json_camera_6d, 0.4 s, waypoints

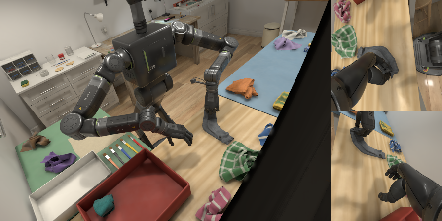R 68 147 906, 22 74 63, 97 -26 -4, 59, tips 15 10 124, 21 84 125, 4 84 125, -13 85 122, -27 87 110. L 260 -7 1130, 27 42 87, 19 -90 38, 0, tips 16 -43 122, 21 -57 124, 4 -56 124, -13 -53 122, -28 -55 109. Base. Camera 1619, -17 -75 -64
{"right": {"position": [0.068, 0.147, 0.906], "rotation": [-0.138, -0.619, 0.773, 0.965, -0.259, -0.036], "gripper": 0.059, "thumb": [0.015, 0.010, 0.124], "index": [0.021, 0.084, 0.125], "middle": [0.004, 0.084, 0.125], "ring": [-0.013, 0.085, 0.122], "little": [-0.027, 0.087, 0.110]}, "left": {"position": [0.260, -0.007, 1.130], "rotation": [-0.945, -0.063, 0.322, 0.191, -0.904, 0.384], "gripper": 0.000, "thumb": [0.016, -0.043, 0.122], "index": [0.021, -0.057, 0.124], "middle": [0.004, -0.056, 0.124], "ring": [-0.013, -0.053, 0.122], "little": [-0.028, -0.055, 0.109]}, "base": [0.000, 0.000, 0.000]}

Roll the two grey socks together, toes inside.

{"right": {"position": [0.068, 0.147, 0.906], "rotation": [-0.138, -0.619, 0.773, 0.965, -0.260, -0.036], "gripper": 0.059, "thumb": [0.015, 0.010, 0.124], "index": [0.021, 0.084, 0.125], "middle": [0.004, 0.084, 0.125], "ring": [-0.013, 0.085, 0.122], "little": [-0.027, 0.087, 0.110]}, "left": {"position": [0.254, 0.008, 1.111], "rotation": [-0.943, -0.062, 0.328, 0.108, -0.987, 0.123], "gripper": 0.000, "thumb": [0.017, -0.050, 0.120], "index": [0.021, -0.051, 0.123], "middle": [0.004, -0.054, 0.123], "ring": [-0.013, -0.053, 0.122], "little": [-0.028, -0.054, 0.109]}, "base": [0.000, 0.000, 0.000]}
